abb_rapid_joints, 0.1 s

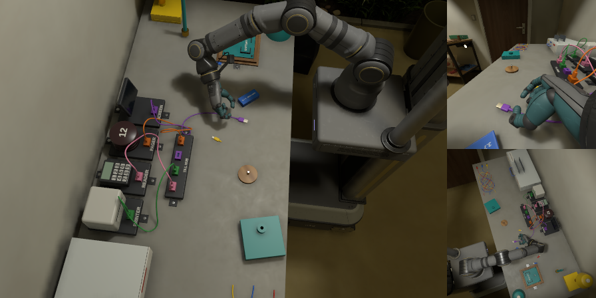R joints 10 59 11 71 34 87 -78, 442 105 34, -70 14 -71, 20 98 0, 11, tips 15 23 91, 15 56 92, 5 37 62. Torso joints 542. Base. Camera 439 741 1047, 1 -44 -90, -99 -11 4
MoveAbsJ [10.2,59.3,11.2,71.2,34.3,86.9,-77.8], vmax, fine, tool0;
g_MoveTo 11.2;
Set_thumb [14.5,22.7,90.8];
Set_index [14.6,56.2,92.1];
Set_middle [5.3,36.7,62.2];
Set_torso [542.0];
Set_base [0.0,0.0,0.0];

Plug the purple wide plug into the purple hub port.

MoveAbsJ [10.2,59.4,11.2,71.2,34.4,86.6,-77.8], vmax, fine, tool0;
g_MoveTo 11.5;
Set_thumb [14.9,22.8,90.8];
Set_index [14.8,55.5,92.2];
Set_middle [5.3,36.5,62.1];
Set_base [0.0,0.1,0.0];
